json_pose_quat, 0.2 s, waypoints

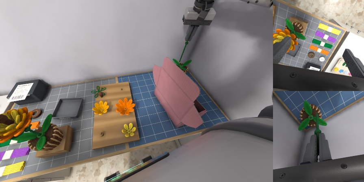R 504 -478 1057, 12 -7 -99, 47 88 0, 5. L 266 360 1156, 0 0 -100, 0 100 0, 110. Base. Head -22 52. Camera 110 -29 1299, 57 -24 -78, -38 -92 0
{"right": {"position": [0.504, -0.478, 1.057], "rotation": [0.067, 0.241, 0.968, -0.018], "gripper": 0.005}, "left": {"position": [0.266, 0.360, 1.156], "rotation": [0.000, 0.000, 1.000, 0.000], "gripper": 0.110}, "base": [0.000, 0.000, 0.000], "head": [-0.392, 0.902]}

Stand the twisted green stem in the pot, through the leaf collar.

{"right": {"position": [0.505, -0.492, 1.044], "gripper": 0.000}, "head": [-0.390, 0.901]}
